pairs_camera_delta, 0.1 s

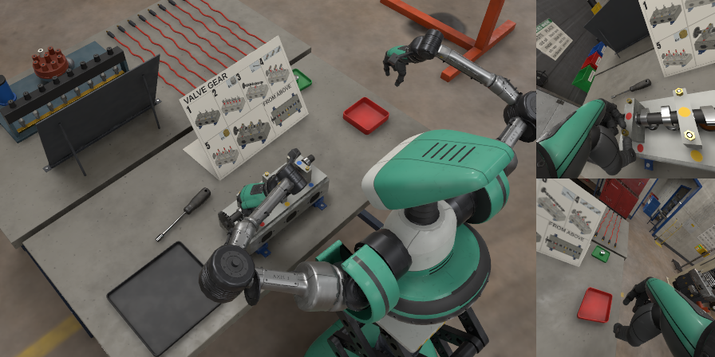R 385 -313 1679, 2 61 79, -43 -71 56, 22, tips 15 21 124, 16 72 125, 6 44 74, -10 40 66, -21 39 60. L -32 87 1507, 3 61 79, 96 20 -20, 8, tips 18 -31 106, 18 -63 108, 7 -44 73, -10 -40 64, -22 -39 57. Base. Camera 1404, -2 -61 -80

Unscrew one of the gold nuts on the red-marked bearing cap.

R: position x=+0 y=+0 z=+0 rotation rx=+0.0 ry=+0.1 rz=+0.0 thumb thumb_x=+0 thumb_y=+0 thumb_z=+0 index index_x=+0 index_y=+0 index_z=+0 middle middle_x=+0 middle_y=+0 middle_z=+0 ring ring_x=+0 ring_y=+0 ring_z=+0 little little_x=+0 little_y=+0 little_z=+0 | L: position x=-1 y=-1 z=+0 rotation rx=+1.1 ry=+17.0 rz=+22.3 grip=-1 thumb thumb_x=+0 thumb_y=+1 thumb_z=+0 index index_x=+0 index_y=+0 index_z=+0 middle middle_x=+0 middle_y=+0 middle_z=+1 ring ring_x=+0 ring_y=+0 ring_z=+1 little little_x=+1 little_y=+0 little_z=+1 | base forward=+0 left=+0 turn_left=+0.0
